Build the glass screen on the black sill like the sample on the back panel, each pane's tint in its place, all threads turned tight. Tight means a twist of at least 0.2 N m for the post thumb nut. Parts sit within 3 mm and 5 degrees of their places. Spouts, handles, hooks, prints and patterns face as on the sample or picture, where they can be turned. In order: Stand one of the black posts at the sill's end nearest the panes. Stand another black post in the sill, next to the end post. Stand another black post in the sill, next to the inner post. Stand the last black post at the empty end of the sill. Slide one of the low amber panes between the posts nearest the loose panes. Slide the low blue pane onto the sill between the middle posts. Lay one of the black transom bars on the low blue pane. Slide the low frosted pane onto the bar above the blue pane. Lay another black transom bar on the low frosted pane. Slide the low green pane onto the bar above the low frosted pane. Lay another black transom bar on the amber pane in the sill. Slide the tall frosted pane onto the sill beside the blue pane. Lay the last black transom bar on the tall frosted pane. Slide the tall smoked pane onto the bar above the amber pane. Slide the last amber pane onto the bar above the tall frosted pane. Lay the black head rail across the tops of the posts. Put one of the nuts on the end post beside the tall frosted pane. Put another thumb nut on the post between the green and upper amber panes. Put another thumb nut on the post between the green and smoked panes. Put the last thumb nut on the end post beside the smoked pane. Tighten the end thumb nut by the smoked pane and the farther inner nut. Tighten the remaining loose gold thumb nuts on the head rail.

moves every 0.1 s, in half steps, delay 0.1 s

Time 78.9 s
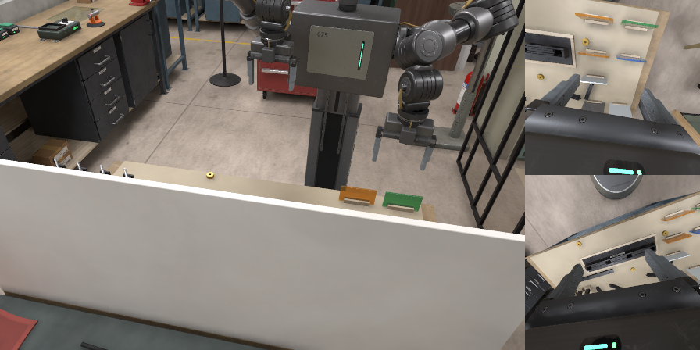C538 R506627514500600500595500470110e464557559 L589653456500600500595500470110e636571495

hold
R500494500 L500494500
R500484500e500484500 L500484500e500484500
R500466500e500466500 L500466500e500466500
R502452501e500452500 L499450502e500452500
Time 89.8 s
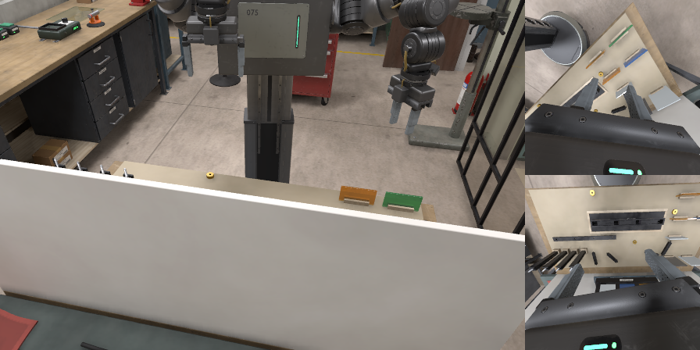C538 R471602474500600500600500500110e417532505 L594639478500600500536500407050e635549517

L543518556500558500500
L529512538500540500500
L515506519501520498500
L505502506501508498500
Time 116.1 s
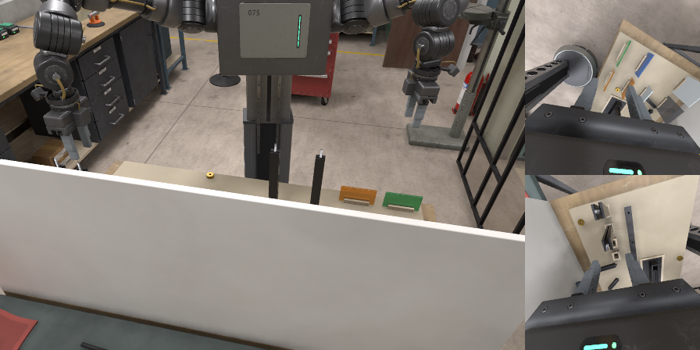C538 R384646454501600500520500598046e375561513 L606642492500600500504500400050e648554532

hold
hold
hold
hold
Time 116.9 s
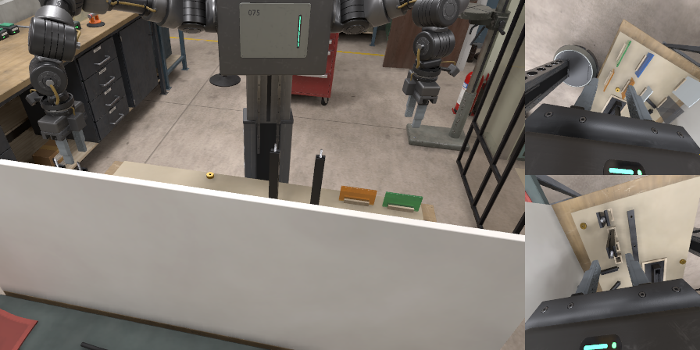C538 R382649453500600500520500598046e375563512 L606642492500600500504500400050e648554532

R500570500e491548488
R499570502
R499564502
R500556500e495542494
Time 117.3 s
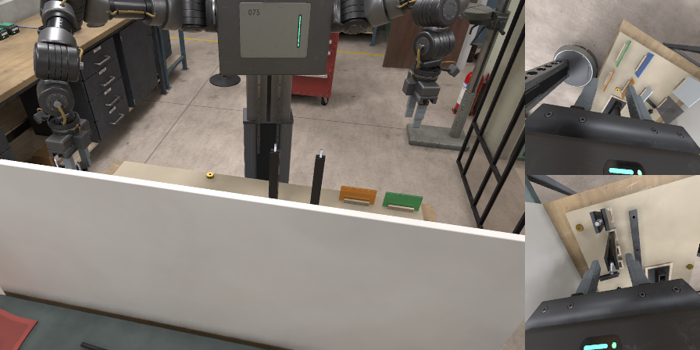C538 R382662453500600500520500598046e374571510 L606642492500600500504500400050e648554532

R500542500e496534495
R500532500e498524496
Re500512497
R500506500
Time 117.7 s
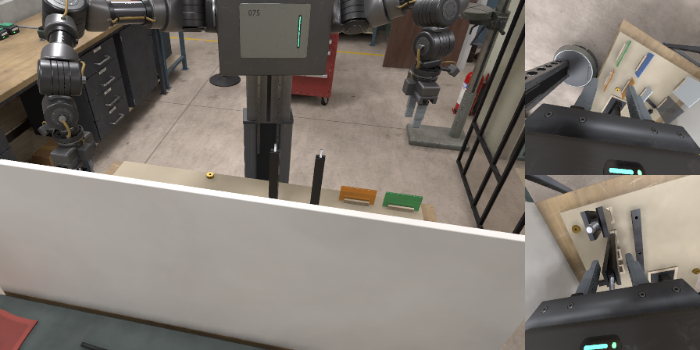C538 R382670453500600500520500598046e373577509 L606642492500600500504500400050e648554532

hold
R500500500500500500460
R500500500500500500460
R500500500500500500460
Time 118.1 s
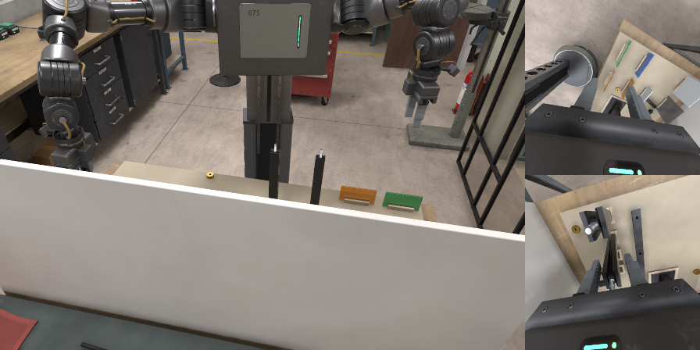C538 R382671453500600500520500598035e373578509 L606642492500600500504500400050e648554532

R500500500500500500472
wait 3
R500494500
R500486500
R500474500
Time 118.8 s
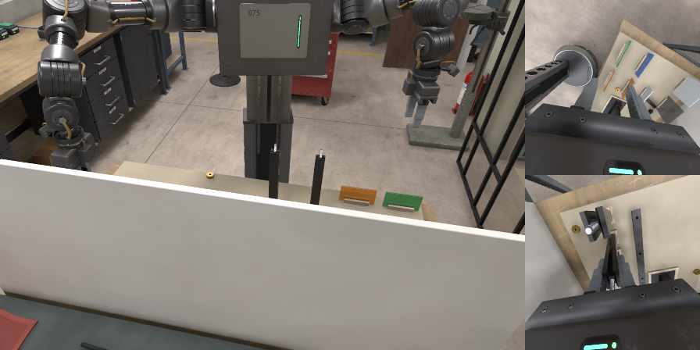C538 R382671453500600500520500598020e373578509 L606642492500600500504500400050e648554532

R502464501
R502454501
R502444501
R506430502
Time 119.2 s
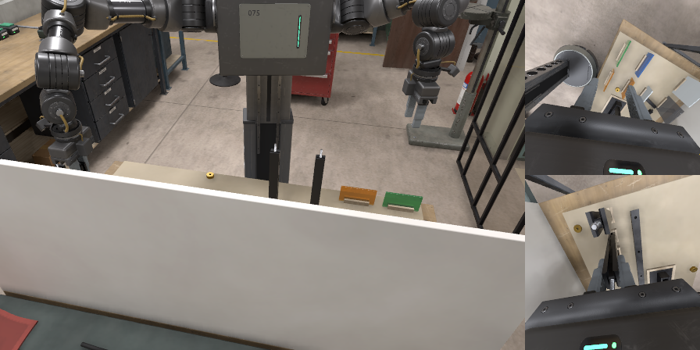C538 R382665453500600500520500598020e373575510 L606642492500600500504500400050e648554532

R518424506
R555436515
R590456525e509470502
R615478531e518468494
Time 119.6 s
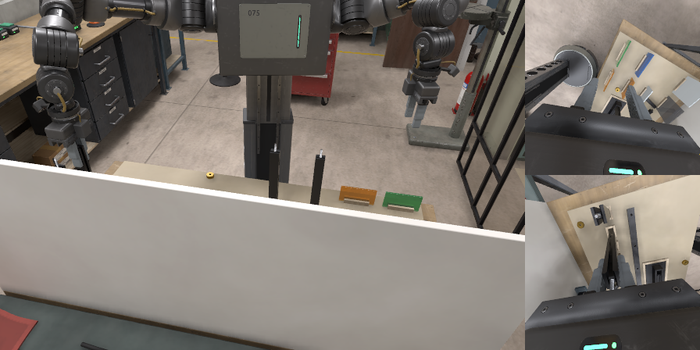C538 R386652454500600500520500598020e373569512 L606642492500600500504500400050e648554532

R623488535e525466487
R625496534e530474478
R623496535e535482471
R621498533e540488465
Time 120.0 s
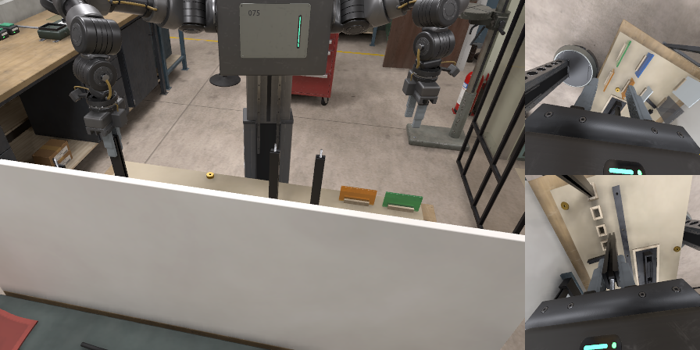C538 R408649460499600499520501598020e377563510 L606642492500600500504500400050e648554532

R623498535e548488461
R624498533e556486457
R624498533e566486455
R624498533e573486453
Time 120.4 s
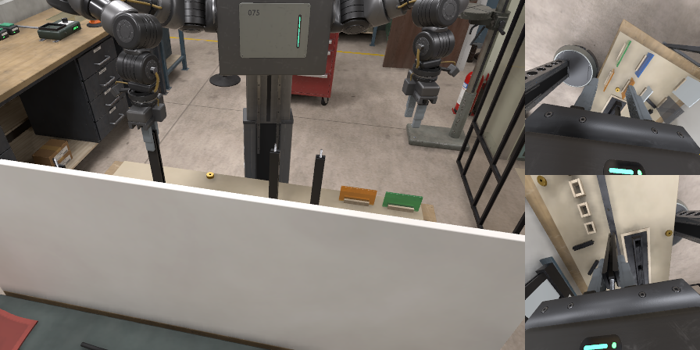C538 R431648466500600499520501598020e386560503 L606642492501600500504500400050e648554532

R623498535e580486453
R624498536e587486454
R620498535e592490457
R617496533e595490463
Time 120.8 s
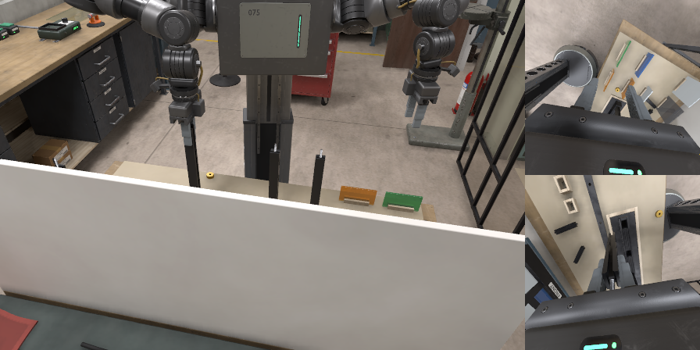C538 R454648472500600500520501598020e401558494 L606642492500600500504500400050e648554532

R609496529e593492469
R586498524e574494477
R558498517e554496486
R528498509
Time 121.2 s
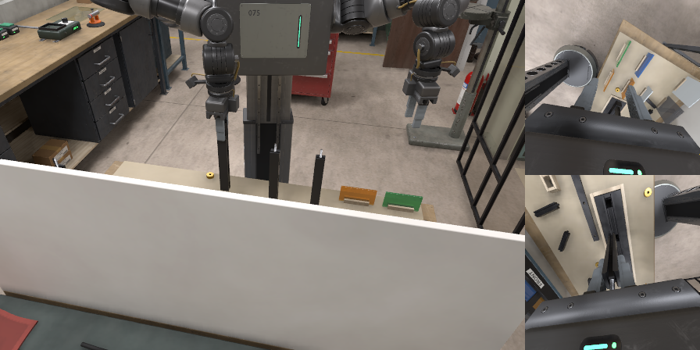C538 R475648478500600500520500598020e419556487 L606642492500600500504500400050e648554532

hold
hold
hold
R500500500
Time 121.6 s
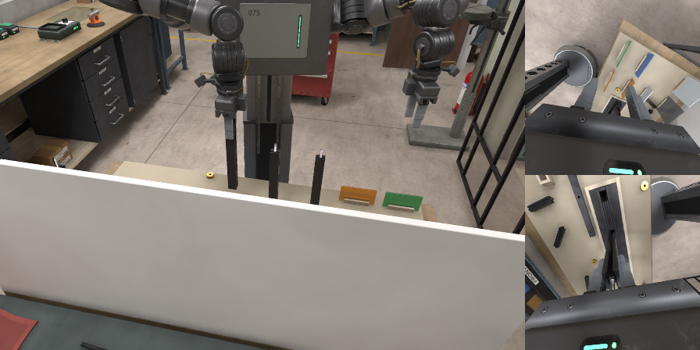C538 R478648479500600500520500598020e422556486 L606642492500600500504500400050e648554532

R503508500
R503522500
R500536500
R498544499
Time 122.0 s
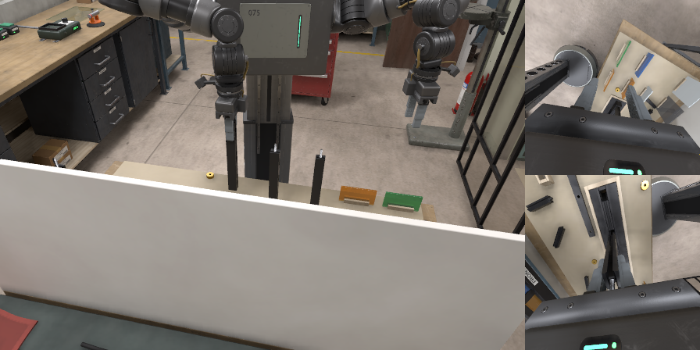C538 R479649479500600500520500598020e422557486 L606642492500600500504500400050e648554532

R498544499
R500536500
R500528503
R500526503
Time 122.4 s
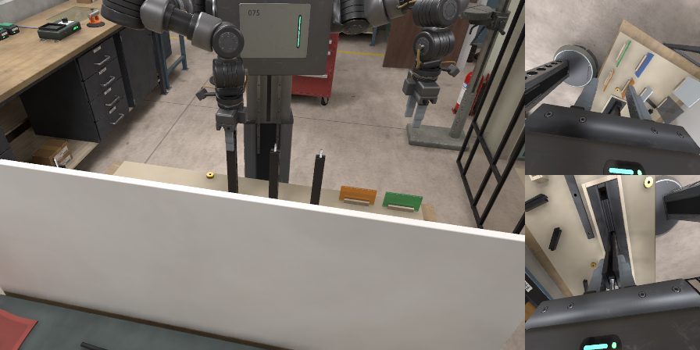C538 R479658479500600500520500598020e423563483 L606642492500600500504500400050e648554532

R500532503
R500540500
R500540500e505528491
R500532500e505520494
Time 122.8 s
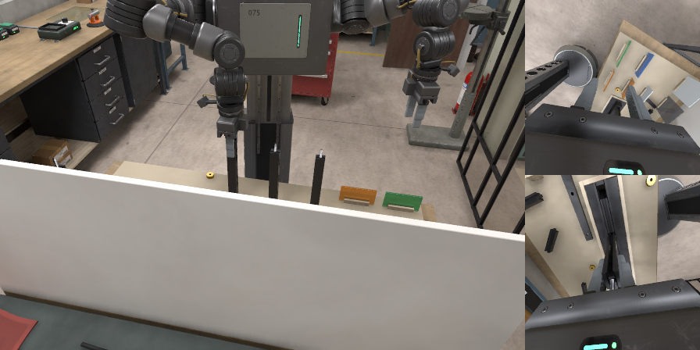C538 R479664479500600500520500598020e424568482 L606642492500600500504500400050e648554532

R500520500e505510496
hold
hold
hold
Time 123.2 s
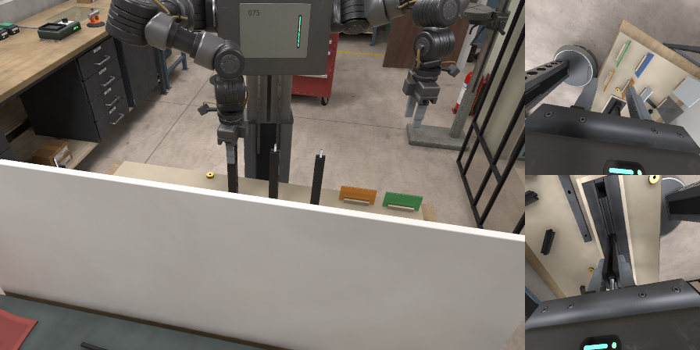C538 R479668479500600500520500598020e425571481 L606642492500600500504500400050e648554532

hold
R500504500500502500520
hold
R500504500500500500500
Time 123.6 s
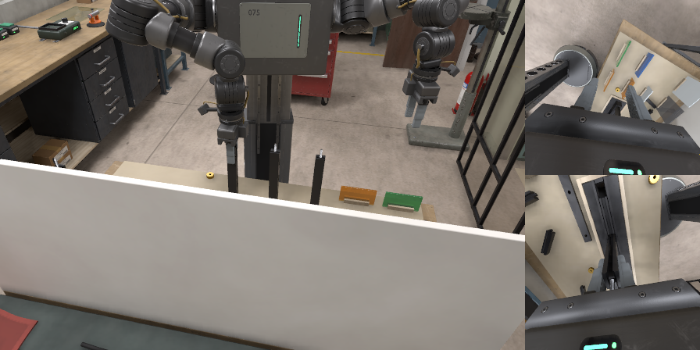C538 R479668479500600500520500598023e425571481 L606642492500600500504500400050e648554532

hold
R499496502
R499480502
R499458502
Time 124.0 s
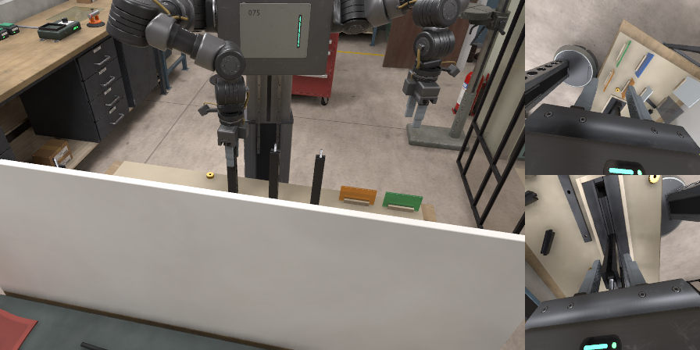C538 R479669479500600500520500598040e425571481 L606642492500600500504500400050e648554532

R500426500
R497404500
R484394498
R462402493e455428541
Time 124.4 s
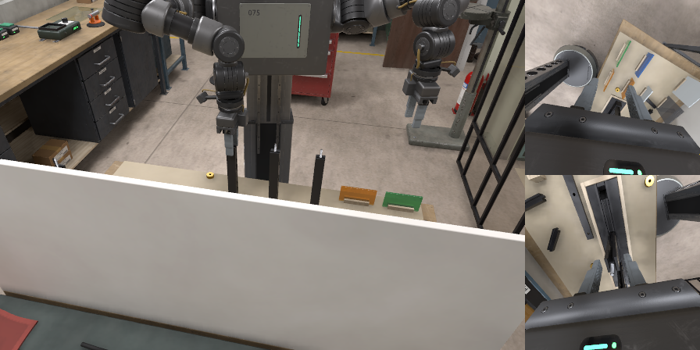C538 R479657479500600500520500598040e423563483 L606642492500600500504500400050e648554532

R427432486
R398464478500500500506
R377492475
R376502474e405498547
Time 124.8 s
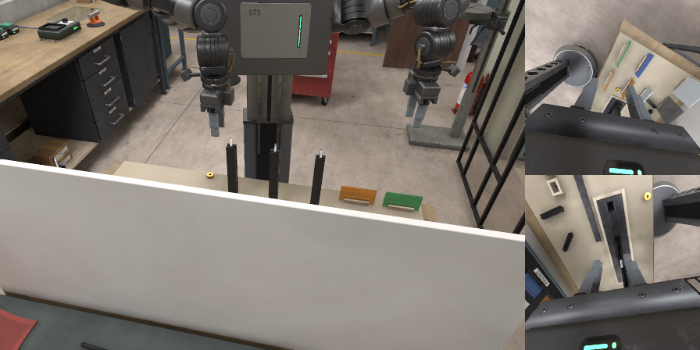C538 R467643477500600499520501598040e411553491 L606642492500600500504500400050e648554532

R374506476e413492554
R377504475e420496554
R379502477e421510553
R377504475e427518547
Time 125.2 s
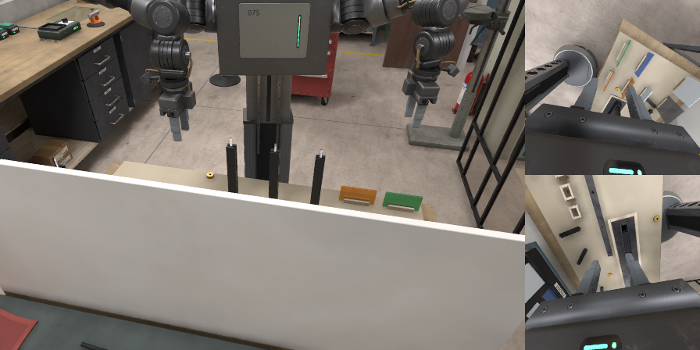C538 R443643472500600500520500598046e393553501 L606642492500600500504500400050e648554532

R376504474e432520548
R373506474e442520546
R377506475e450518542
R377504475e459516536
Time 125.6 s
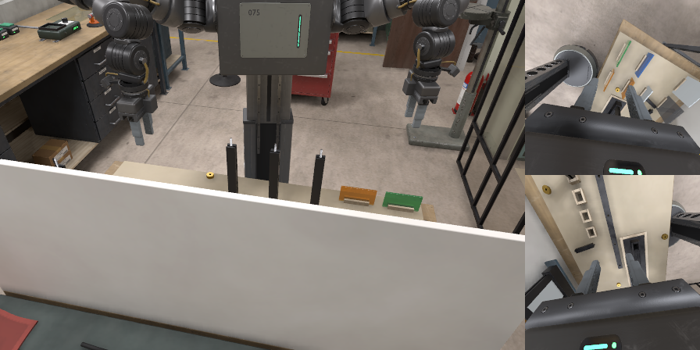C538 R420644467501600500520500598046e380557510 L606642492500600500504500400050e648554532

R377502475e465516531
R377504475e473516525
R376504474
R377504472500500500500
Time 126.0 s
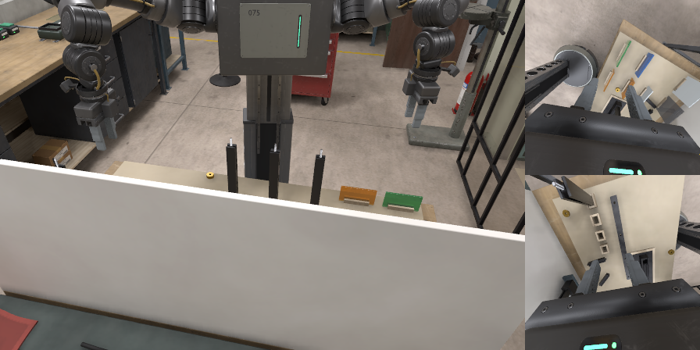C538 R396645463501600500520500598046e372560517 L606642492500600500504500400050e648554532

R383504475
R392504476
R415502482
R440500486
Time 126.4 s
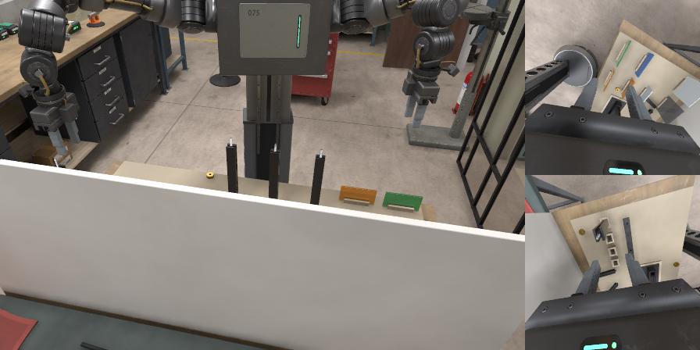C538 R374646458501600500520500598046e370563518 L606642492500600500504500400050e648554532

R471498492
R490500497
hold
hold
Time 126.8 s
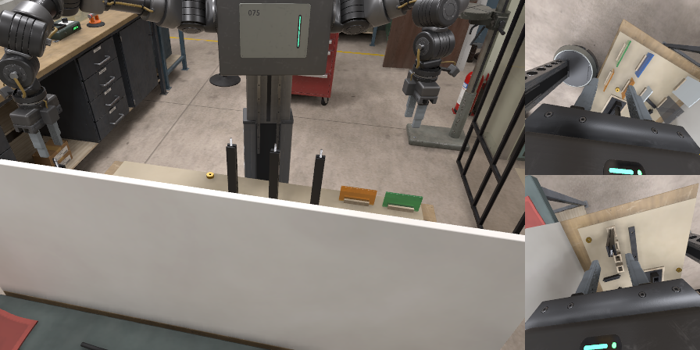C538 R366646456501600500520500598046e371564516 L606642492500600500504500400050e648554532

hold
R501514498
R500530497
R500552497
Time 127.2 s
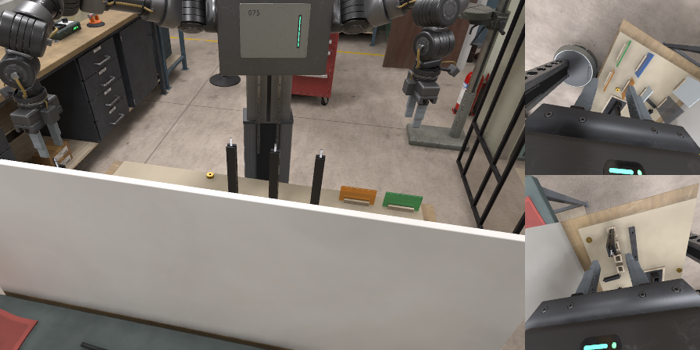C538 R366646456501600500520500598046e371564516 L606642492500600500504500400050e648554532

R500562497
R500570500e491546493
R500570500e491550493
R499566502e492546494
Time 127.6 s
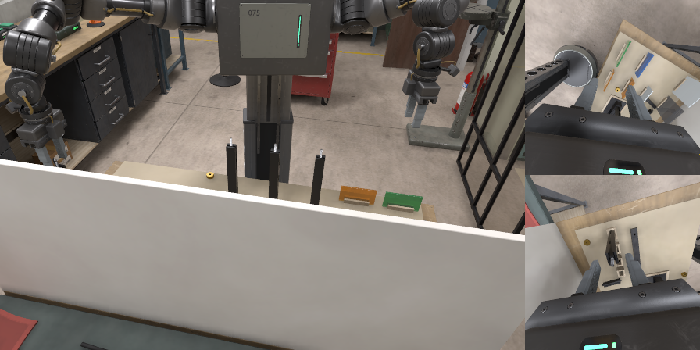C538 R366657456500600500520500598046e370570515 L606642492500600500504500400050e648554532

R500558500e494544495
R502544501
R500532500
R500516500
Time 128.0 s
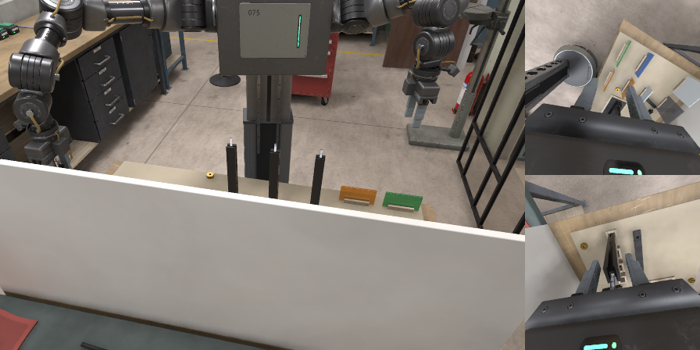C538 R366669456500600500520500598046e369579513 L606642492500600500504500400050e648554532

hold
hold
R500498500500500500460
R500500500502500501460
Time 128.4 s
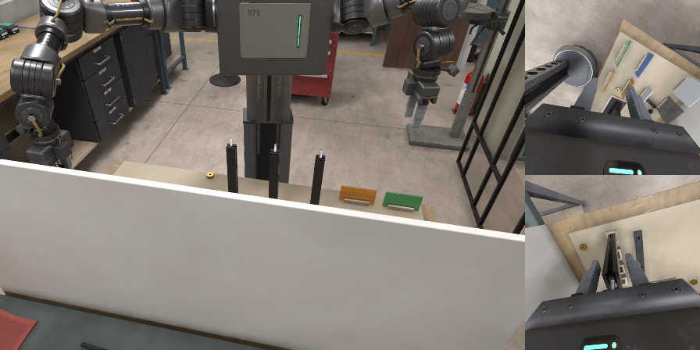C538 R366671456501600500520500598046e369580513 L606642492500600500504500400050e648554532

R500500500502500501460
R500500500500500500472
hold
hold
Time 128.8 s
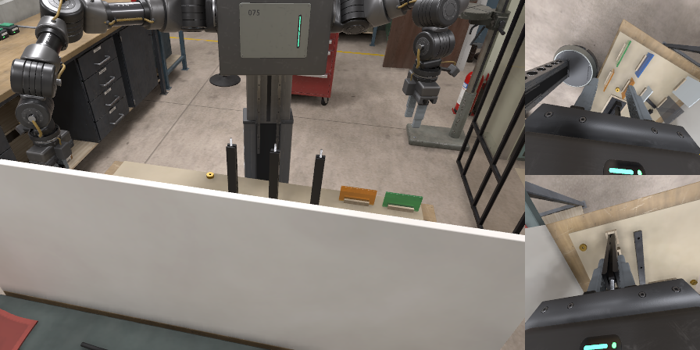C538 R366671456500600500520500598020e369580513 L606642492500600500504500400050e648554532

R502498501
R502494501
R500486500
R500474500
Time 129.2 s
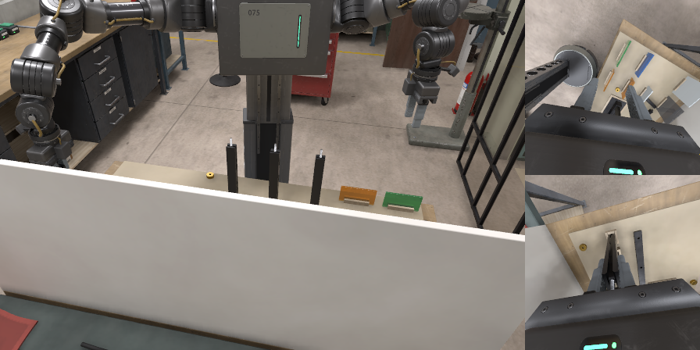C538 R366671456500600500520500598020e369580513 L606642492500600500504500400050e648554532

R500466500
R502454501
R502446501
R506432502
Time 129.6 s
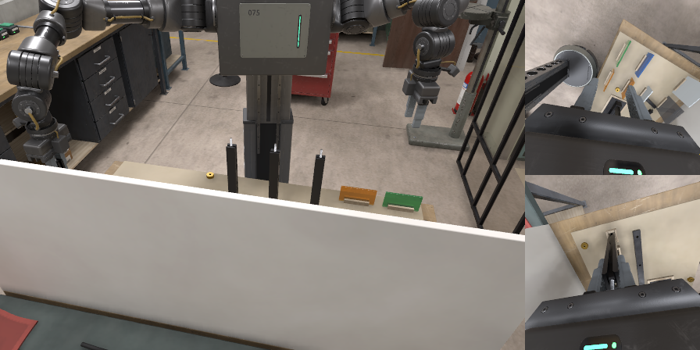C538 R366665456500600500520500598020e369577514 L606642492500600500504500400050e648554532

R516424505
R550434517
R587454532e492468524
R612476542e494466523
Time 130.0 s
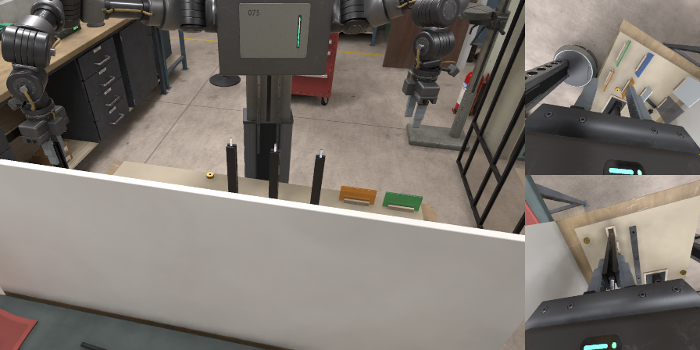C538 R369652457500600500520500598020e369571516 L606642492500600500504500400050e648554532

R618486544e501472511
R620494545e506484499
R619498542e510490490
R621500543e516490482
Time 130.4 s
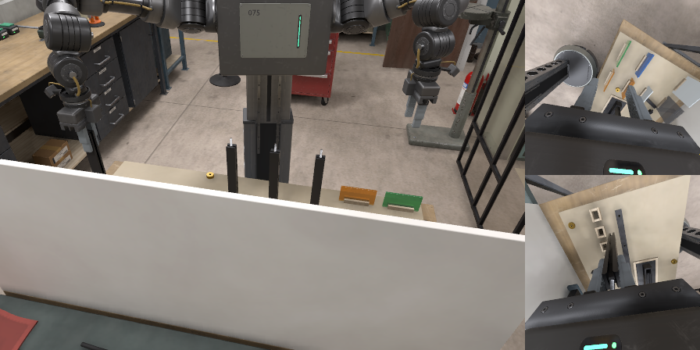C538 R391649465500600500520500598020e368566519 L606642492500600500504500400050e648554532

R618500544e525486474
R620496545e534482466
R622496545e543480458
R622498545e553480452
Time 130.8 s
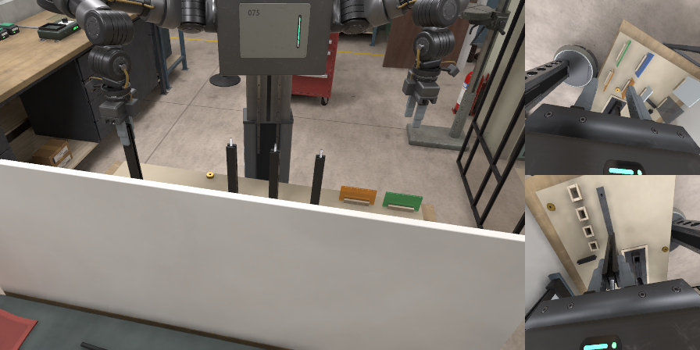C538 R413648473500600500520500598020e372564515 L606642492500600500504500400050e648554532

R621498543
R615498541
R607498538
R585500531
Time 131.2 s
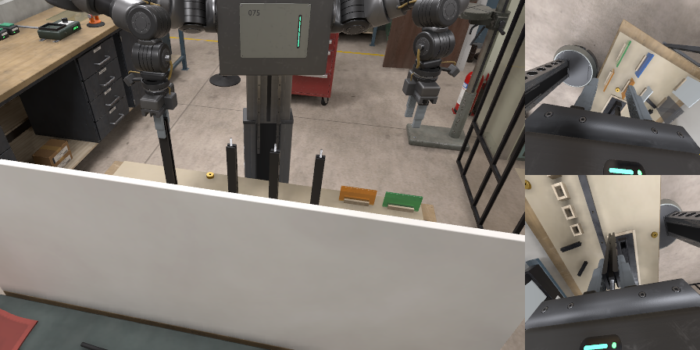C538 R435648481500600500520500598020e383560506 L606642492500600500504500400050e648554532

R558500523
R530500513
R512500504500500500500
R502500501
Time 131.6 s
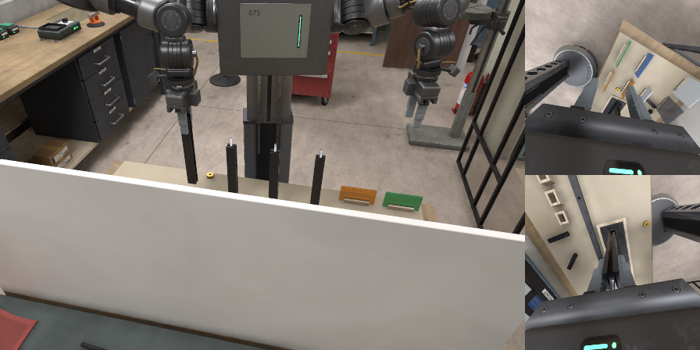C538 R448648485500600500520500598020e392558499 L606642492500600500504500400050e648554532

hold
hold
R500514500
R500530500e505514491
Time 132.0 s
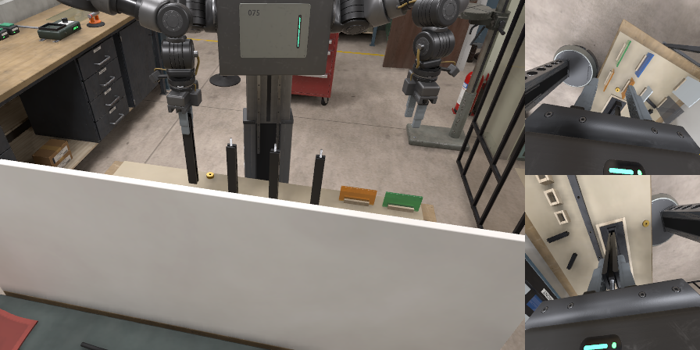C538 R448648485500600500520500598020e392558499 L606642492500600500504500400050e648554532

R500542500
R500544500
R500540500
R500532500
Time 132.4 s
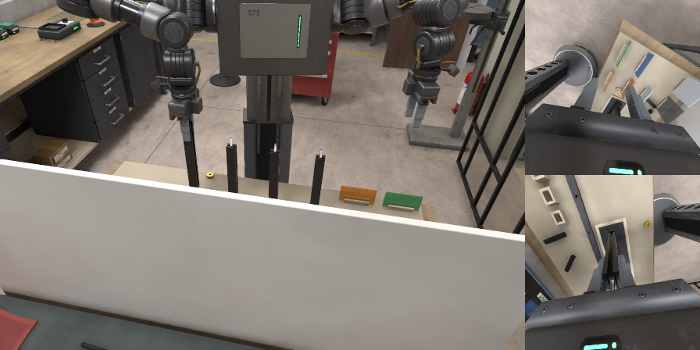C538 R448655485500600500520500598020e393562497 L606642492500600500504500400050e648554532

R500528500
R500528503
R502536501
R500542500
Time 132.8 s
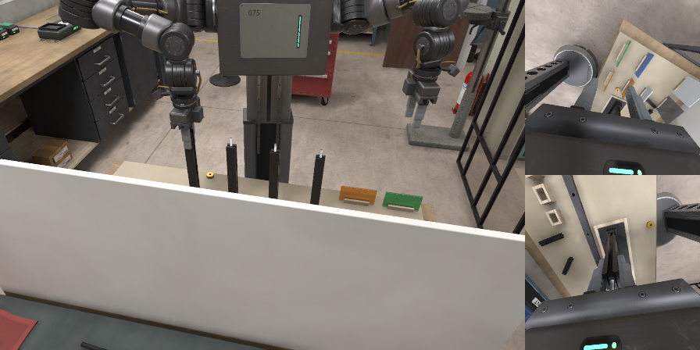C538 R448661485500600500520500598020e394567495 L606642492500600500504500400050e648554532

R500538500
R500526500
R500512500
hold
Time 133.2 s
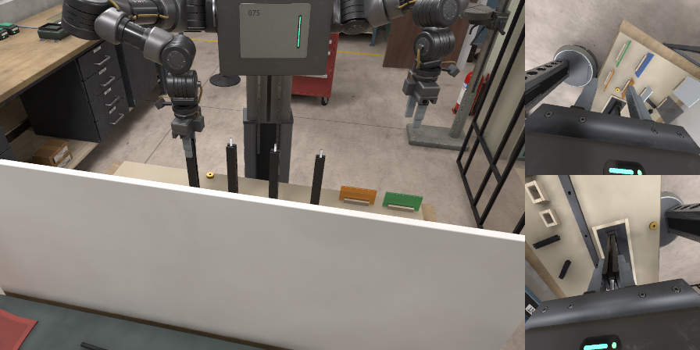C538 R448668485500600500520500598020e394572493 L606642492500600500504500400050e648554532

hold
hold
hold
R500502500500500500520
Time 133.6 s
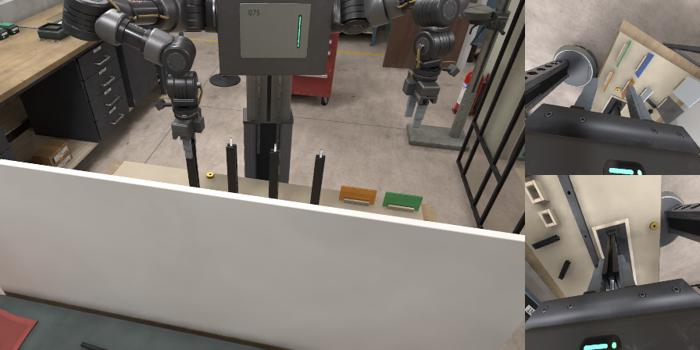C538 R448668485500600500520500598020e394572492 L606642492500600500504500400050e648554532

hold
hold
hold
hold
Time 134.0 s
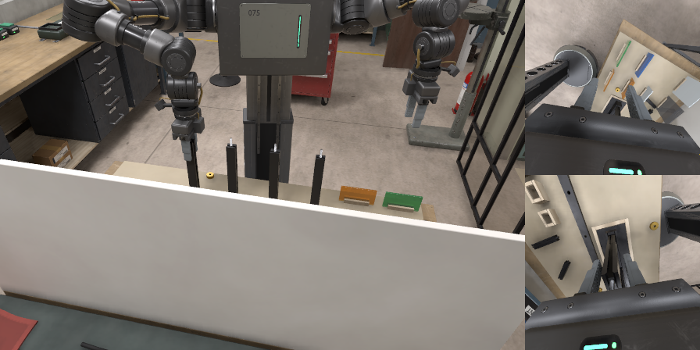C538 R448669485500600500520500598040e394573492 L606642492500600500504500400050e648554532

hold
R499490502 L496508499500500500486
R499470502 L488520499500502500500
R500442500e498452516 L478542498500506500500
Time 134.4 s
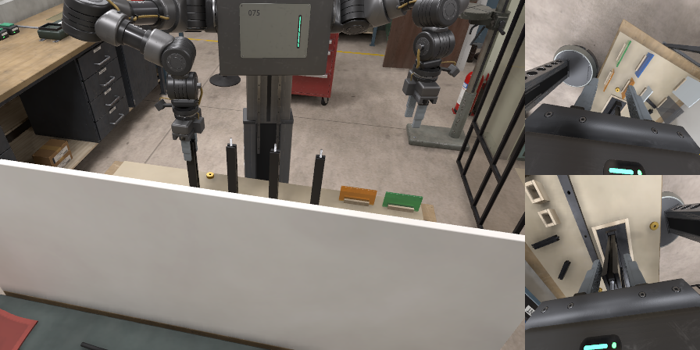C538 R448668485500600500520500598040e394572493 L606643492500600500504500400050e648554532

R500412500e495430526 L467564497500510500500e488538453
R492396501500498500500e485424539 L458584495500512500500e484554439
R474392500500494500500e469432552 L451596495500512500500e477564432
R444416500500488500500e451442566 L448600495500512500500e474574432
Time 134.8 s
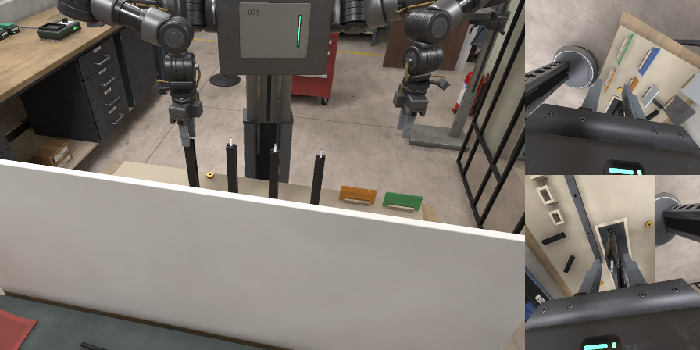C538 R447654485500600500520500598040e393561497 L600654491501600500498500400036e645560524

R408450501502480501500e433464577 L445598495499514502500
R385480501503476500500e420494580 L445598495499514502500
R379494502501474498500e419518578 L447598494499514502500
R396500500500478500500 L449596493500512500500
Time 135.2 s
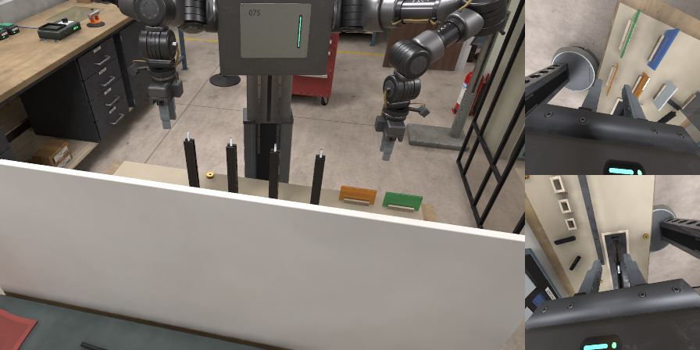C538 R433642485500600500509500600040e381554511 L591673490500600500490500401036e639573511

R423502501499484502500 L454592494500512500500
R454500500500490503500 L462578496499510502500
L474558498499508502500e480560480
L486534499e492546491
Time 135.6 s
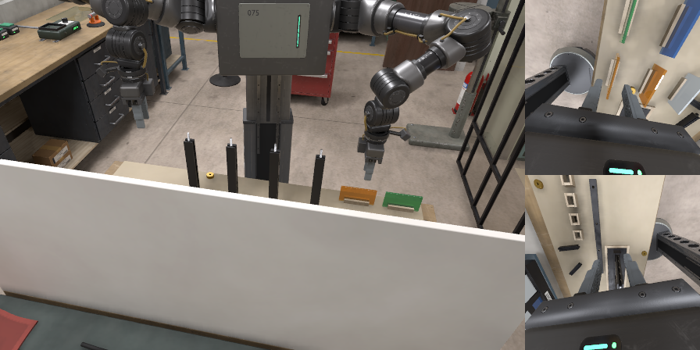C538 R417642485501600500497500600040e370558521 L581690489500600501482501402036e630586501

L493514499e500528497
hold
hold
hold
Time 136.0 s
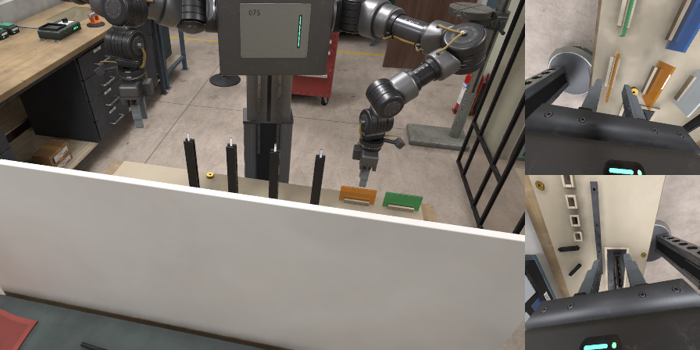C538 R417642485500600500497500600040e370558521 L579695489500600500480500402036e629592500

hold
L503514500
L502530501
R500500500 L500546503
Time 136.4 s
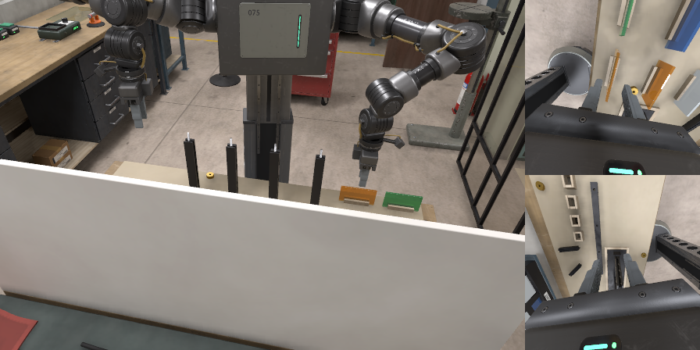C538 R416642485500600500497500600040e370558521 L579695489500600500480500402036e629593500

L499550502
L500544500
L500532500
hold
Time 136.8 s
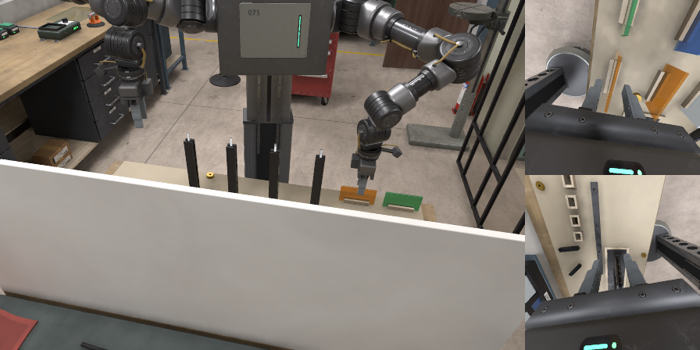C538 R416642485500600500497500600040e370558521 L579704489500600500480500402036e628599499

L500506500
hold
L502500501498498499464
hold
